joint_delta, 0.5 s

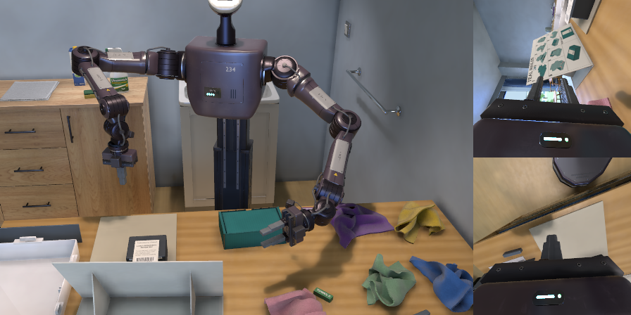R joints 110 64 -122 114 -73 2 138, 417 -301 162, 0 0 -100, 1 100 0, 0. L joints 45 54 -68 67 0 41 151, 666 241 176, 61 -78 -12, -7 9 -99, 36. Torso joints 827. Base. Camera 1814 358 1067, -87 -15 -48, -18 98 1

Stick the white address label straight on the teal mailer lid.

R500500500501500499501501 L499501500502501499500500 B501500347
